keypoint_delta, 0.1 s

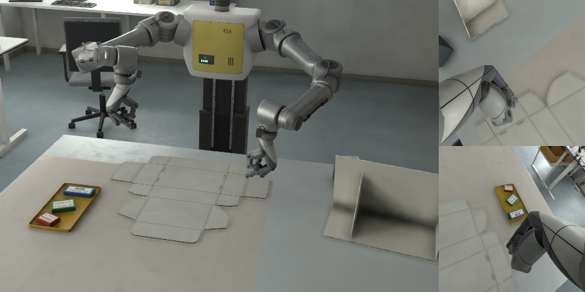R -282 750 1685, 46 89 7, -79 44 -44, 0, tips 23 48 87, 19 52 135, 6 47 80, -11 44 71. L 127 867 1570, -66 74 13, -73 -67 14, 0, tips 22 -48 87, 19 -51 134, 6 -47 80, -11 -43 71. Base. Camera 975, 1 44 90, 100 -3 0

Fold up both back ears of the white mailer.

R486525496515491488514493494t500500500i500500500m500500500r500500500 L500510500499500499499500499t500500500i500499501m501500500r500500500 B500500500
